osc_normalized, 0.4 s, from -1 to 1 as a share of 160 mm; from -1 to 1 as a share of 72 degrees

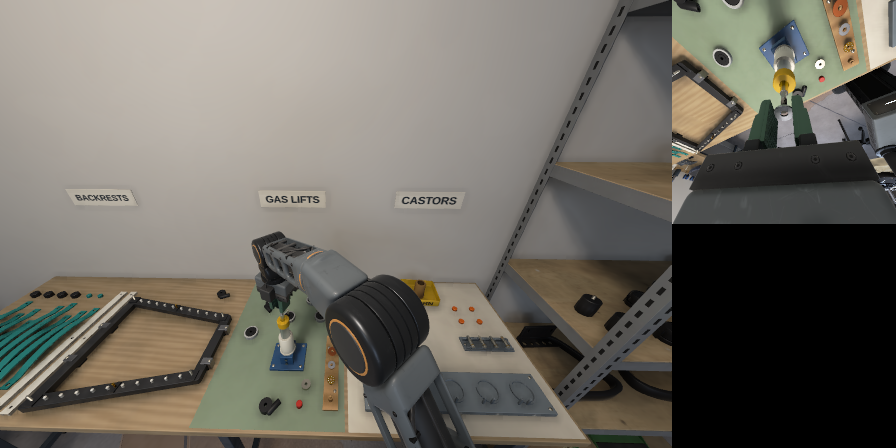R 467 335 262, 0 1 -100, -38 -92 -1, 21. Base. Camera 31 169 766, 87 2 -49, 2 -100 0

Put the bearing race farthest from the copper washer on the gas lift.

[0.006, 0.001, -0.013, 0.000, 0.000, 0.000, 0.99, 0.000, 0.000, 0.000]
